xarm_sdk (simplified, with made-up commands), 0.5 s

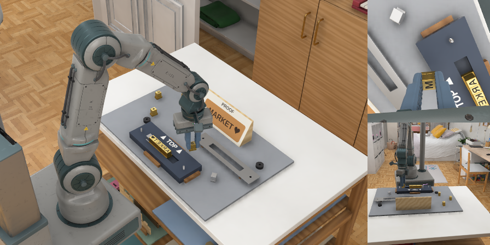R 413 -98 90, 1 0 -100, -87 49 -1, 17. Camera -438 -921 1218, 53 54 -66, 71 -70 0
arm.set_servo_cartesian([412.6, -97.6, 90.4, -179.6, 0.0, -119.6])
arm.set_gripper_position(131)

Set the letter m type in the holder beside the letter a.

arm.set_servo_cartesian([361.2, -61.4, 82.4, -179.9, -0.4, -95.8])
arm.set_gripper_position(0)
